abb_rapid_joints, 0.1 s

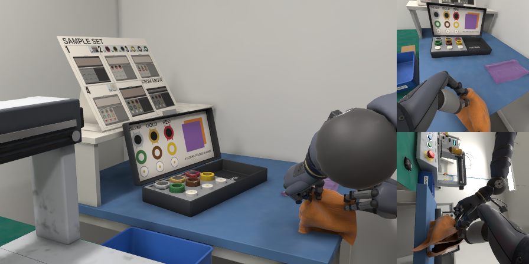R joints 8 11 -76 103 -83 -54 36, 402 98 87, 94 -13 -31, 28 80 53, 0, tips 13 39 125, 25 48 125, 7 52 126, -10 43 56, -22 42 51. L joints 54 58 -82 118 34 -41 103, 487 115 91, -2 -64 -77, -97 -16 16, 0, tips 15 -36 125, 25 -49 125, 8 -49 126, -10 -43 56, -22 -42 51. Torso joints 767. Base. Camera 27 961 432, 69 -70 -20, -71 -70 0
T_ROB_R: MoveAbsJ [7.7,11.5,-76.3,102.9,-82.6,-54.5,36.2], vmax, fine, tool0;
T_ROB_R: g_MoveTo 0.0;
T_ROB_R: Set_thumb [13.4,39.0,125.0];
T_ROB_R: Set_index [24.5,48.3,125.1];
T_ROB_R: Set_middle [6.7,51.8,126.1];
T_ROB_R: Set_ring [-10.0,42.6,55.7];
T_ROB_R: Set_little [-21.8,41.7,50.8];
T_ROB_L: MoveAbsJ [53.9,57.6,-82.1,118.2,34.0,-41.0,102.7], vmax, fine, tool0;
T_ROB_L: g_MoveTo 0.0;
T_ROB_L: Set_thumb [14.7,-35.5,125.2];
T_ROB_L: Set_index [24.6,-48.6,125.2];
T_ROB_L: Set_middle [8.0,-48.7,125.7];
T_ROB_L: Set_ring [-10.2,-43.2,55.9];
T_ROB_L: Set_little [-22.0,-41.9,50.7];
Set_torso [767.2];
Set_base [0.0,0.0,0.0];

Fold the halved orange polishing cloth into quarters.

T_ROB_R: Set_thumb [16.5,59.8,116.7];
T_ROB_R: Set_index [20.9,39.2,121.5];
T_ROB_R: Set_middle [4.9,41.8,120.8];
T_ROB_R: Set_ring [-10.2,42.9,55.4];
T_ROB_R: Set_little [-21.4,41.7,50.8];
T_ROB_L: Set_thumb [16.6,-57.1,117.6];
T_ROB_L: Set_index [21.2,-39.7,122.2];
T_ROB_L: Set_middle [5.4,-39.6,120.6];
T_ROB_L: Set_ring [-10.5,-43.1,55.7];
T_ROB_L: Set_little [-21.3,-41.1,51.4];
